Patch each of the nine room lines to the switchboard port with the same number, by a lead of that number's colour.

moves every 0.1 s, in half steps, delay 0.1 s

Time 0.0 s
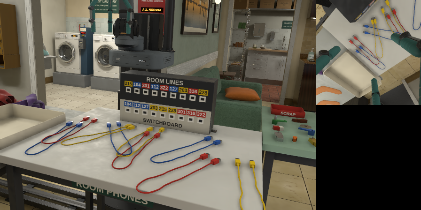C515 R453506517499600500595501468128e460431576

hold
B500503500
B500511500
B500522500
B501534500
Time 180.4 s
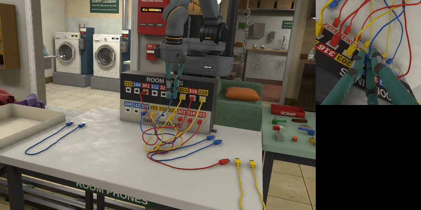C515 R514561514501599512452511413018e536441534

R512500529
R511500531
R511500531
R513500534
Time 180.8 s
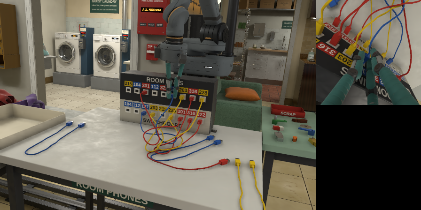C515 R514561515500599511453510413018e537441535

R514500536
R514500538
R502496509500500500500
hold
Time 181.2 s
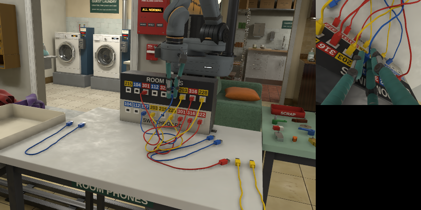C515 R514561515500600510453509412018e538440536

hold
hold
hold
hold
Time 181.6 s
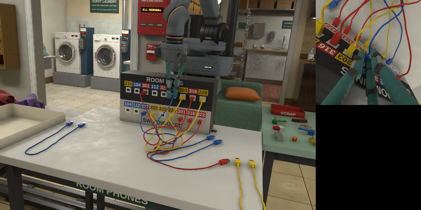C515 R514561515500600509453508412018e537440536

R500496502
R497496497
R497496495
hold
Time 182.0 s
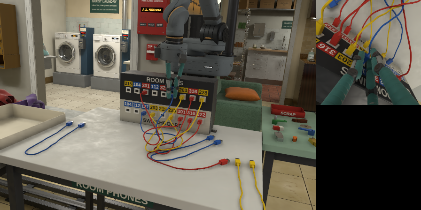C515 R514561515501599510453509412018e537441535

hold
hold
hold
R500500500500500500500
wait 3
R500500500500500500510
R500500500500500500508
hold
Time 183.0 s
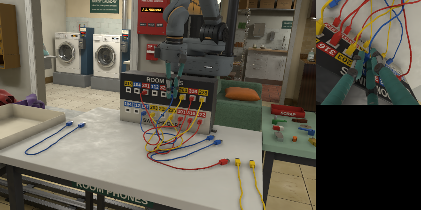C515 R514561515501599510453509412021e537441535

hold
hold
hold
R495482485
R495464468
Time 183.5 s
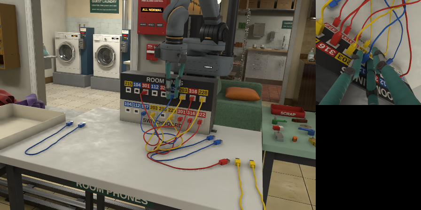C515 R514561515501599510453509412026e537441535

R520466457500504500500
R552476452500510500504
R577488458500520500500
R592496464502530498500
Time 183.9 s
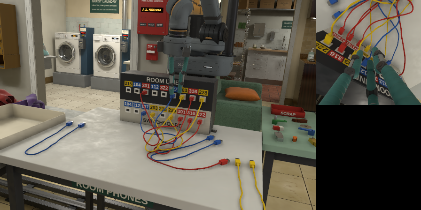C515 R518555506501599511449509414026e541440534

R593502468503534497500
R585506470503534497500
R573518476503534497500
R562530479501532496500
